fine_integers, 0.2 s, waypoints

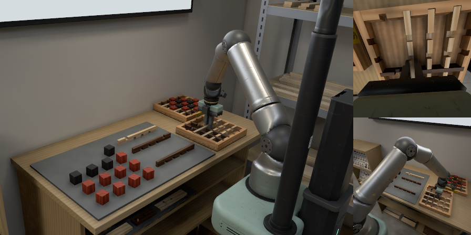R 526 -307 832, 0 0 -100, -100 -2 0, 11. Camera -338 930 1530, 60 -69 -40, -74 -67 6
52562,-30701,83225,22424,-21998,18,1089

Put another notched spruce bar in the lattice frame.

52561,-30701,82825,22500,-21921,28,0
